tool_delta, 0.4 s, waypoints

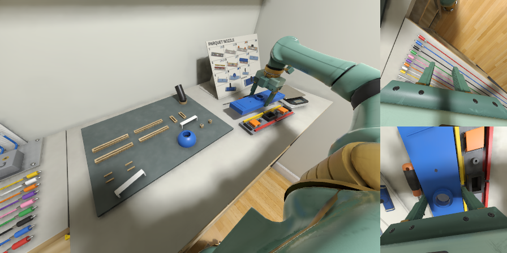R 333 332 533, -3 100 6, 47 6 -88, 80. L -470 244 -45, 0 100 1, -51 0 -86, 43. Base. Head -37 44. Camera 403, 0 70 72, 100 0 0

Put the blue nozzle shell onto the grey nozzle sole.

R497544496501500500489 L500500500 B500500500
